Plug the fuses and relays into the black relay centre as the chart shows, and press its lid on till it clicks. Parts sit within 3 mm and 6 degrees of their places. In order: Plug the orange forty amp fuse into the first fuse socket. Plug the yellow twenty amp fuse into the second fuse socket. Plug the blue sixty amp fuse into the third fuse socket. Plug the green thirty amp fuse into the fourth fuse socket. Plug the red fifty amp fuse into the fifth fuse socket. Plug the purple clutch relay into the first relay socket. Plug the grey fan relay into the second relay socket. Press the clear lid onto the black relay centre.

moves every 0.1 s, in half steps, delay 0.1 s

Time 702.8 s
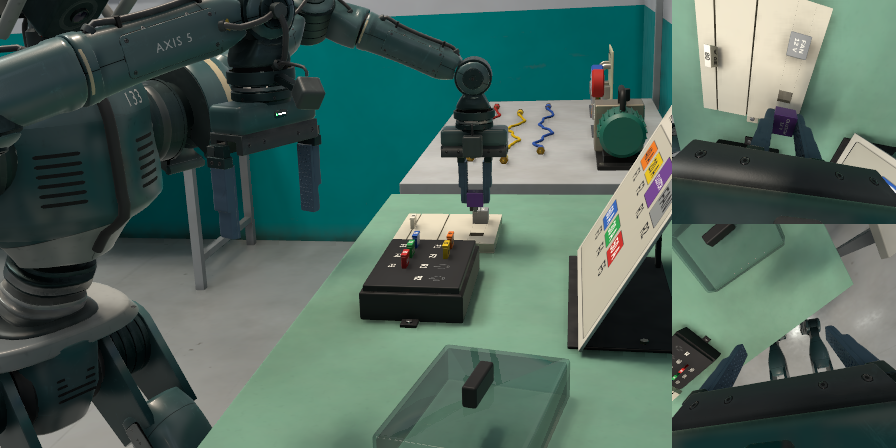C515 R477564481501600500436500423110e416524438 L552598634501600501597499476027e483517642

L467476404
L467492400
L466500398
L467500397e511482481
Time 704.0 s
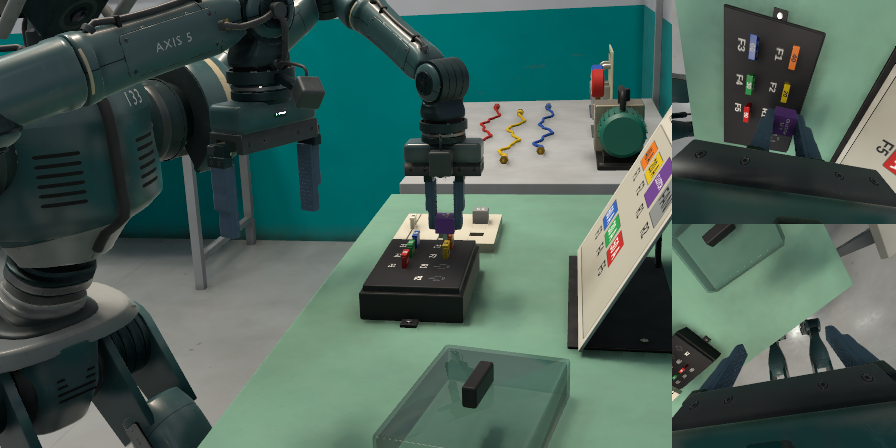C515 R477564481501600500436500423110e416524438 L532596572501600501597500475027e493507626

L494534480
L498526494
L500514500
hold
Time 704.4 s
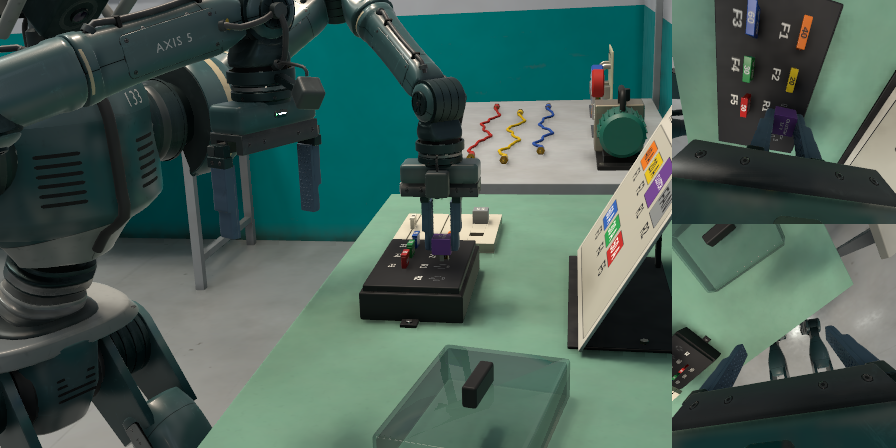C515 R477564481501600500436500423110e416524438 L531602570501600500597499475027e496508624

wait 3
L500502500
L499506498
L499510498
L500512500
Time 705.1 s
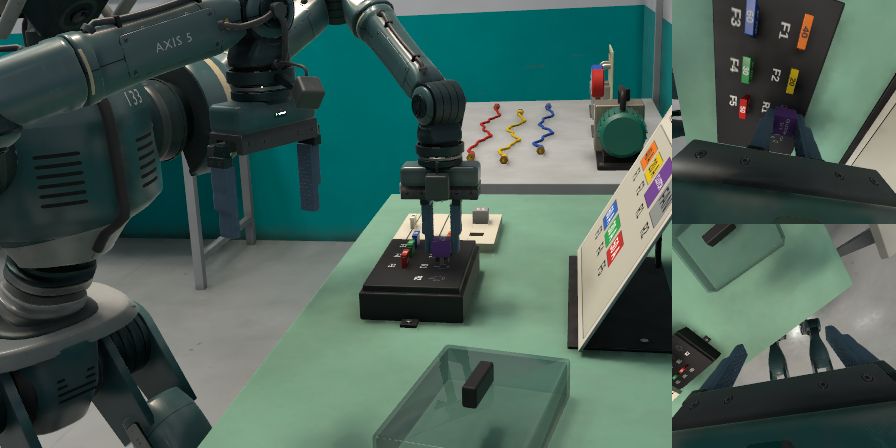C515 R477564481501600500436500423110e416524438 L531603569501600500597499475027e497509624

L500512500
L500512500
L500512500
L502514499
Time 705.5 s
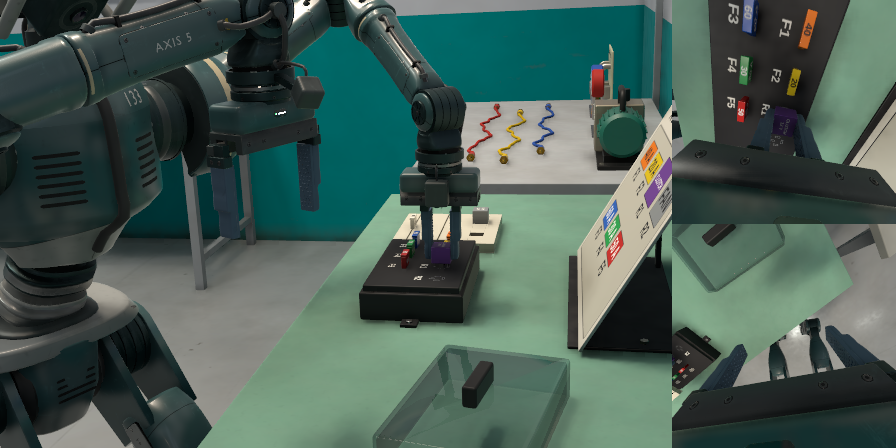C515 R477563481501600500436500423110e416524438 L531605569501600501597500475027e497509623

L502516499
L502518499
L503522501
L503526501
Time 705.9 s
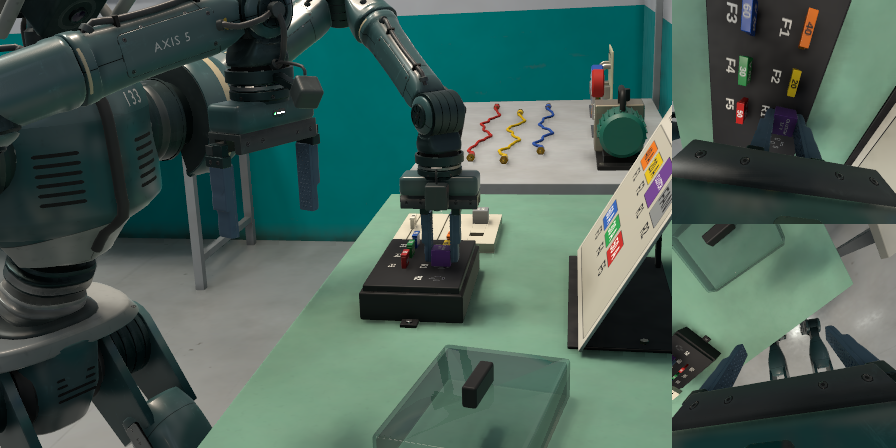C515 R476563481501600500436501423110e416524438 L531606569501600501597499475027e498510623

L503528501
L502526499
L503530501
L503536501
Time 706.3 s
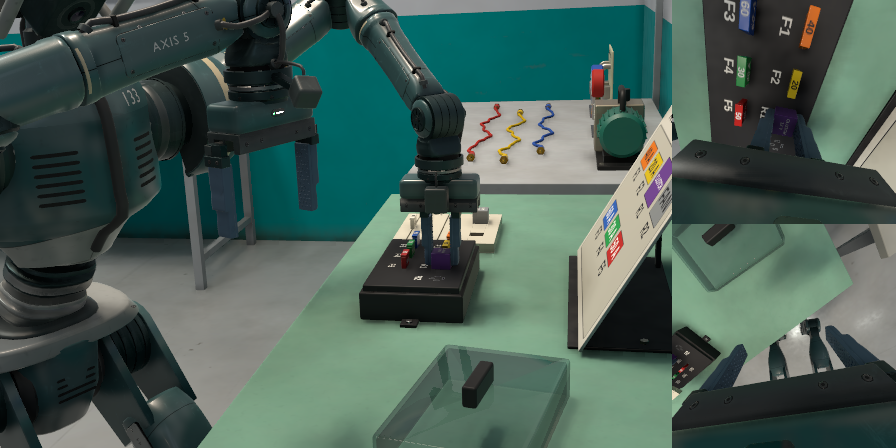C515 R476563481501600500436501423110e416524438 L531607569501600501597499475027e499511623

L503540501
L504504499
hold
L503504498
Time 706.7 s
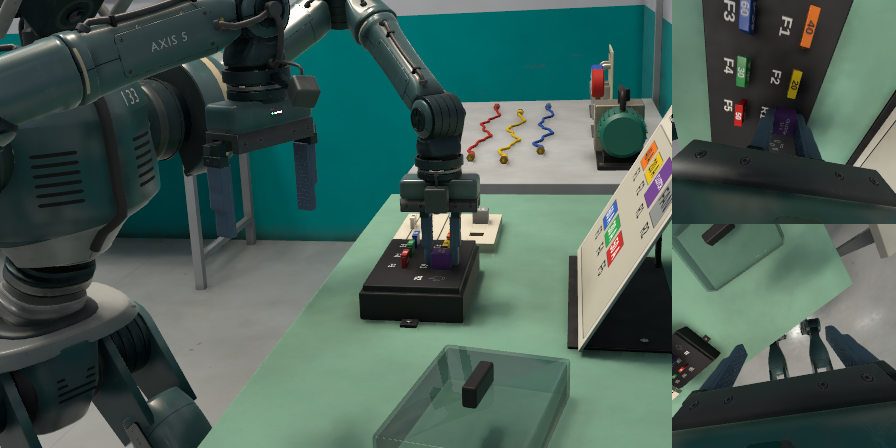C515 R476564481501600500436501423110e416524438 L531607569501600501597499475027e499511623

L503504498
hold
hold
L502500499500500500500
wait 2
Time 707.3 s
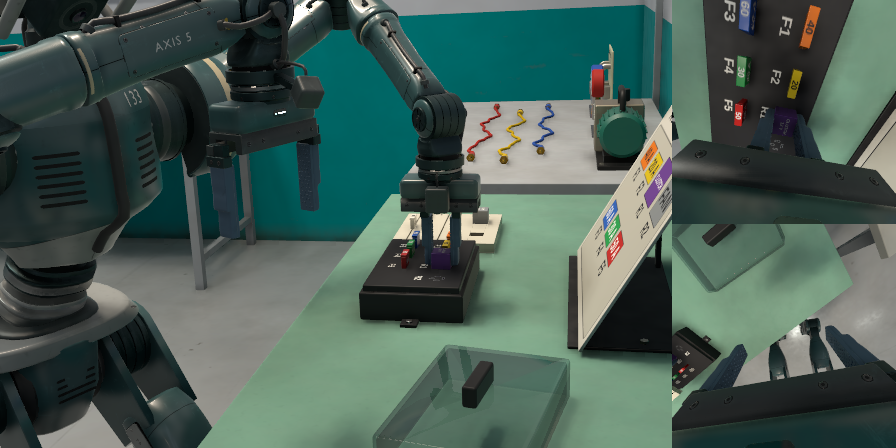C515 R477563481501600500436500423110e416524438 L531607569500600501597500475027e498511623

hold
L500500500
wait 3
L500500500500500500511
hold
hold
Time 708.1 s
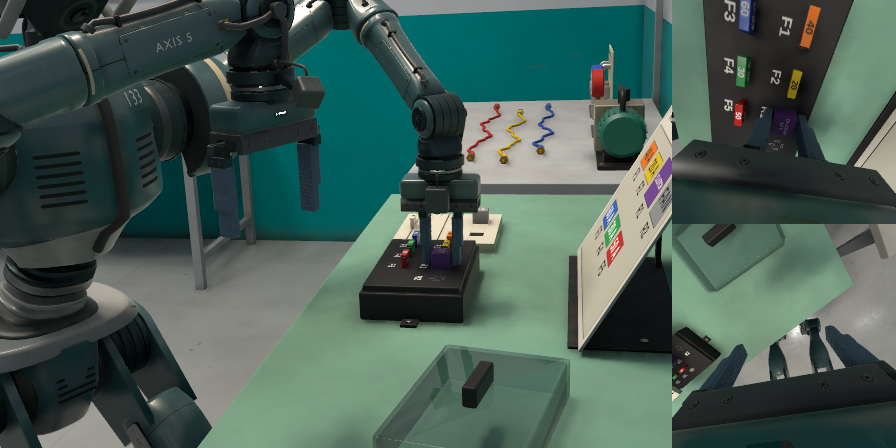C515 R477564481501600500436500423110e416524438 L531607569500600501597500475037e498511623

hold
L501498502500500500506
L503476508499500498500
L507454522
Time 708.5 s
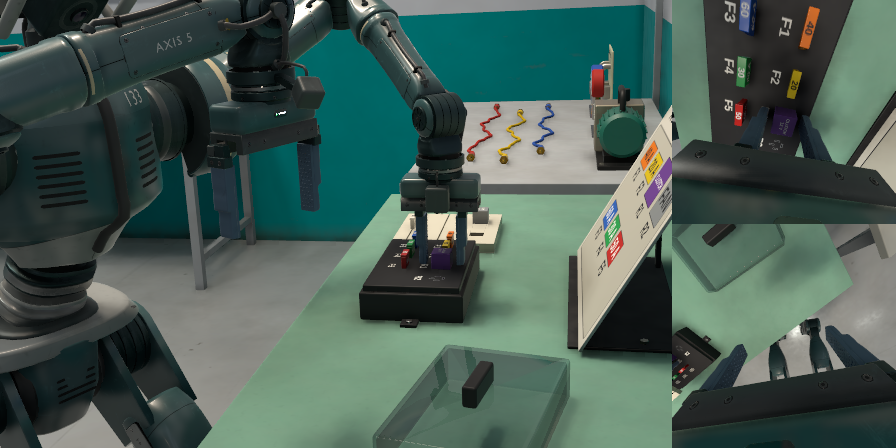C515 R477564481501600500436500423110e416524438 L531606570500600501597500475044e498511623

L517456554
L529476587
L535494606
L534500612
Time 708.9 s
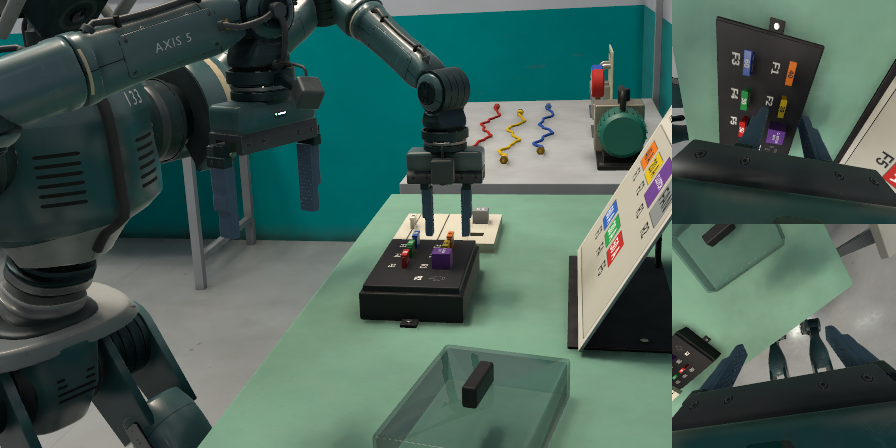C515 R477564481501600500436501423110e416524438 L535599583501600500597499475044e491509631

L534500612
L534500612
L536502611
L535502614
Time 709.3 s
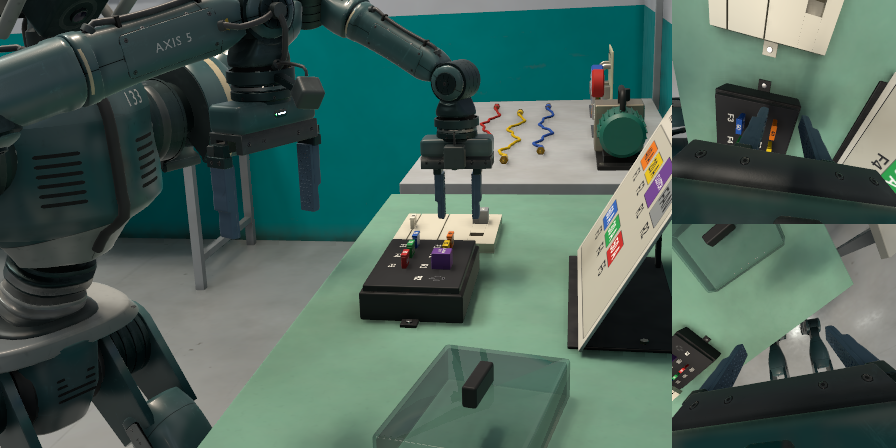C515 R477564481501600500436501423110e416524438 L542599606501600500597499476044e483511638

L536502611
L534500612
L536500611e506520508
L536500611
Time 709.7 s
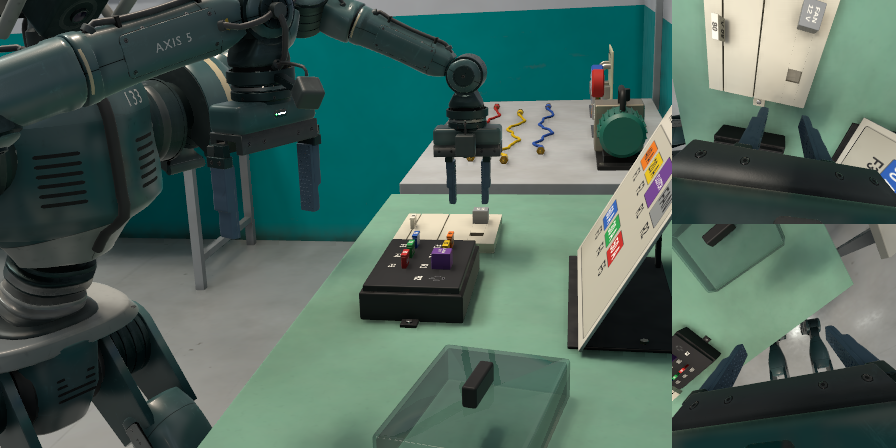C515 R477564481501600500436501423110e416524438 L549599630501600500597499476044e481514642

L534506609
L533510603
L526524582
L519538557
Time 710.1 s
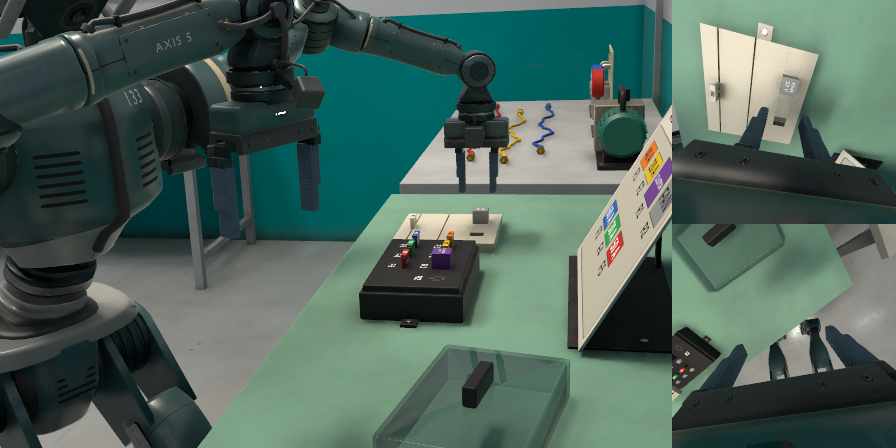C515 R477564481501600500436501423110e416524438 L557601653501600500597499476044e485524643

L511540531
L504530514
L499516503
hold
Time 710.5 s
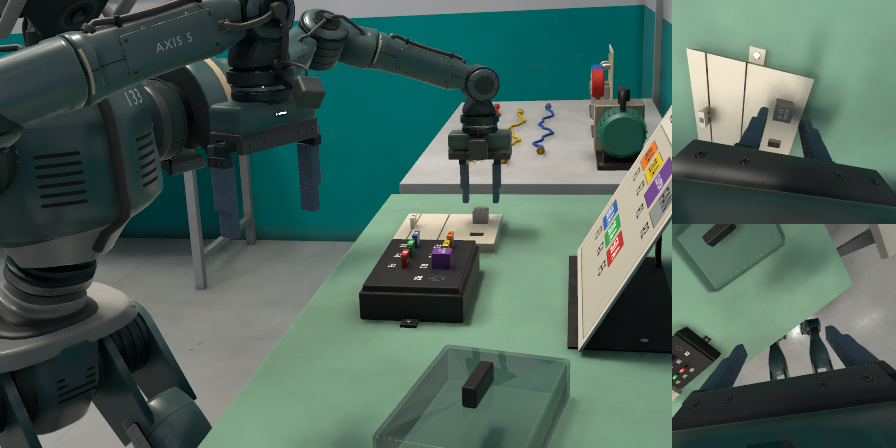C515 R477564481501600500436501423110e416524438 L558607657501600500597499476044e488529644

hold
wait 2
L502518499
L502534499
L502540499
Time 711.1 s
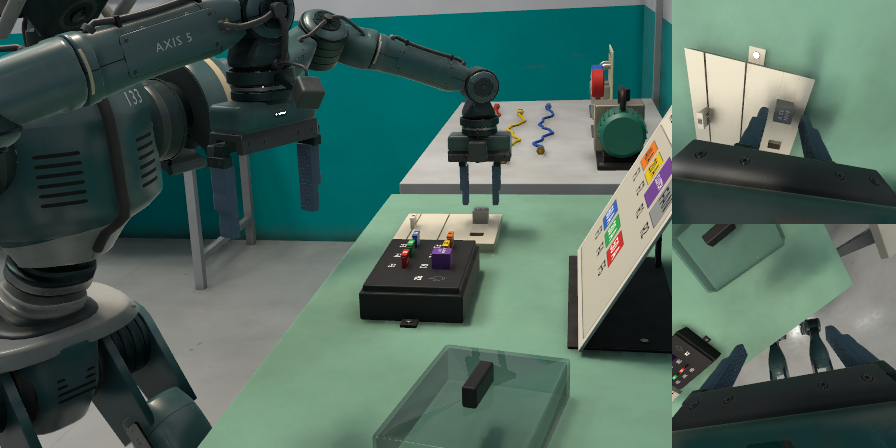C515 R477564481501600500436501423110e416524438 L558608657501600501597499476044e488529644

L500530500
L500516500
hold
L500500500
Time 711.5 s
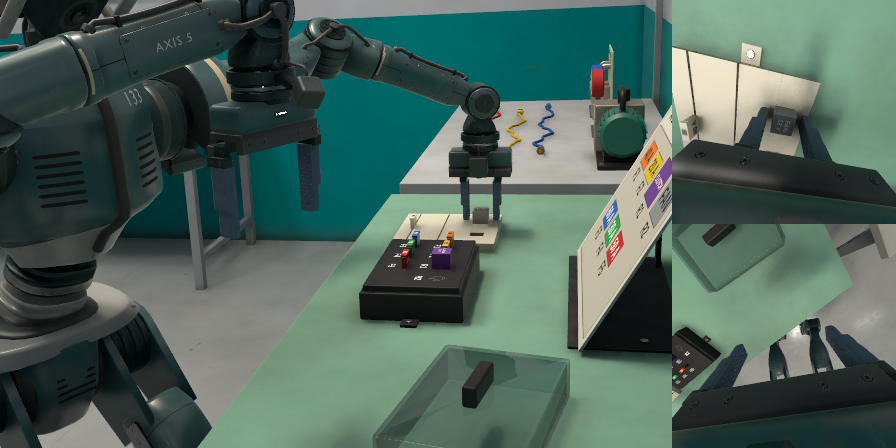C515 R477564481501600500436500423110e416524438 L558615657501600501597499476044e489532643

L500500500500500500460
L500500500500500500460
L500500500500500500460
L500500500500500500466
hold
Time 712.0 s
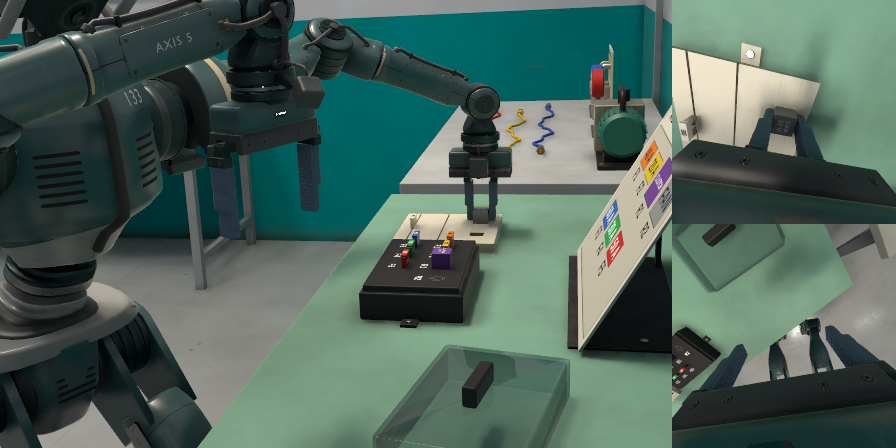C515 R477564481501600500436500423110e416524438 L558615657501600501597499476028e489532643

hold
L500496500
L500472500
L499442498
L494416484
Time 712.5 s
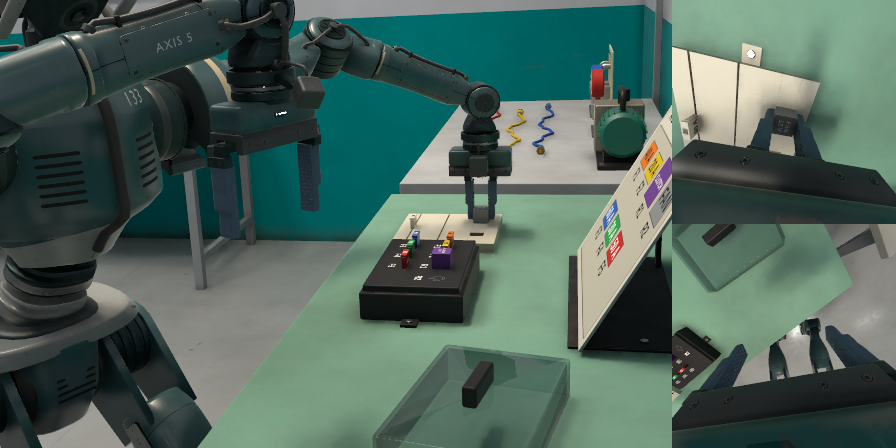C515 R477564481501600500436500423110e416524438 L558611657501600501597499476027e488530644

L490408463
L479426432e474436493
L471458406
L467484392
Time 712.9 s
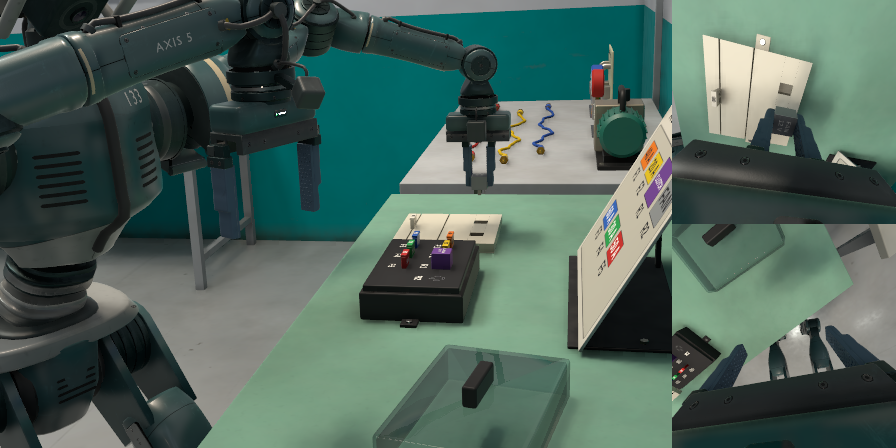C515 R477564481501600500436500423110e416524438 L556596650502600501597499476027e484520643

L467494390498500501500
L466500388
L465500391
L466500388
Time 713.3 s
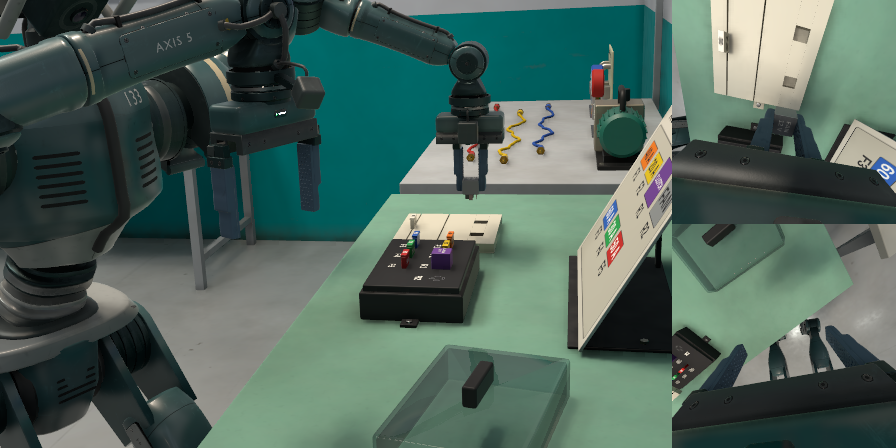C515 R477564481501600500436500423110e416524438 L549594627501600501597499476027e480512641

L466498388e510480479
L466500391e518484476
L465500391e522490476
L466500388e528494474
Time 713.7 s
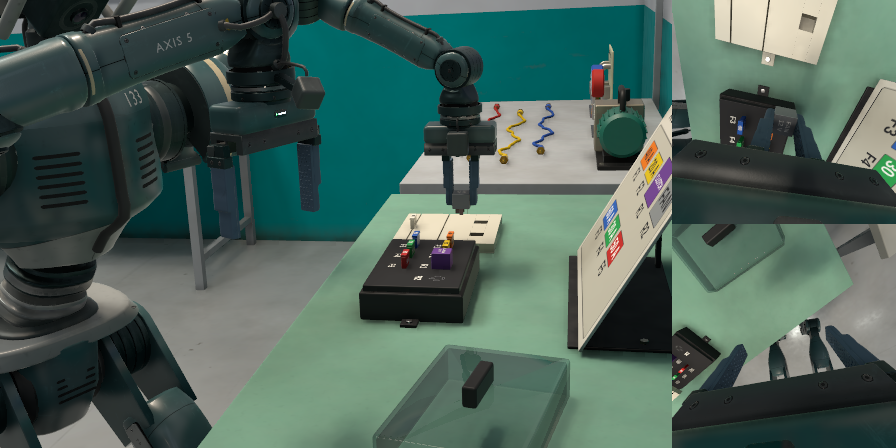C515 R477564481501600500436500423110e416524438 L541594601501600501597499476027e484508636

L467500390e534496468
L467500390e538496463
L467500390e541494453
L468500391e542488443
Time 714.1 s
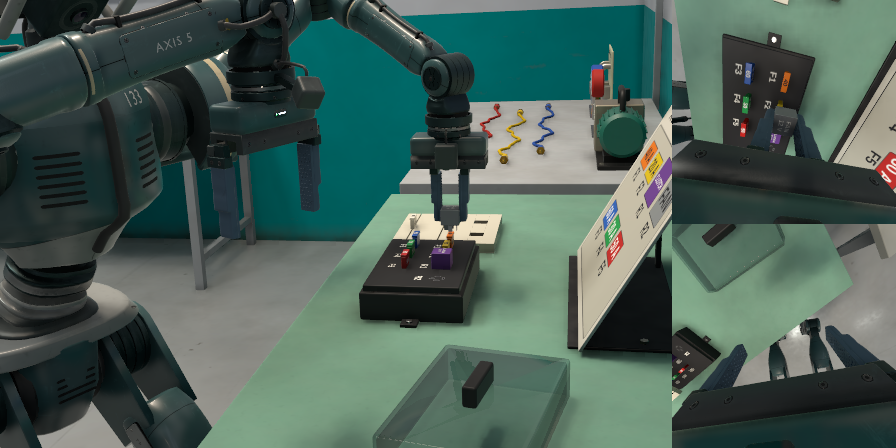C515 R477564481501600500436500423110e416524438 L534594578501600501597499475027e491506627

L471504399e539484436
L477518422e535490441
L485534445e530498451
L494536473e522504468
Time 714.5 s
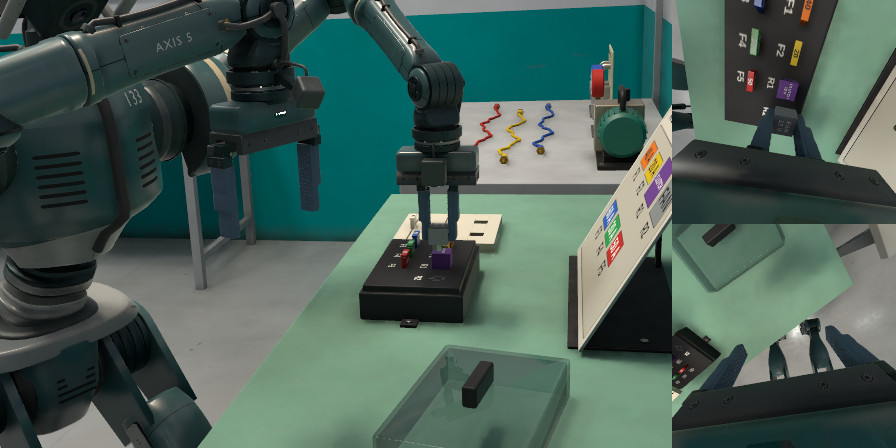C515 R477564481501600500436500423110e416524438 L528596560501600501597500475027e497504617

L499528491
L502514499
hold
hold
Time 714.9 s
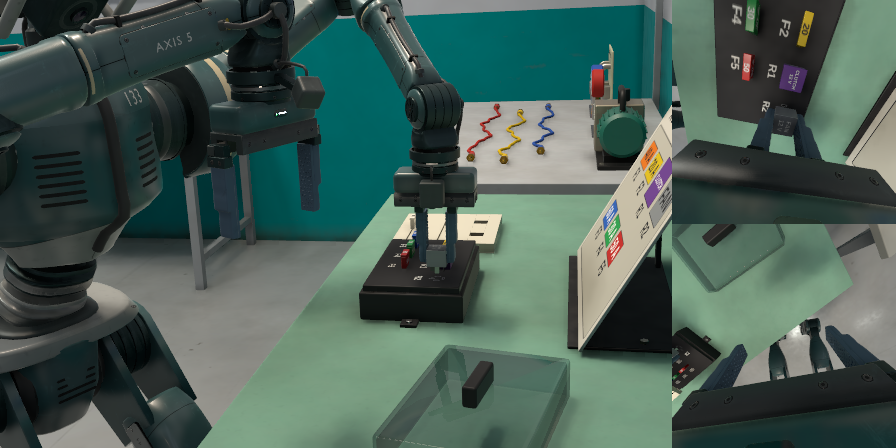C515 R477564481501600500436500423110e416524438 L528602557501600500597500475027e501505613

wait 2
L500502500
L497506499
L497510499
L499512498
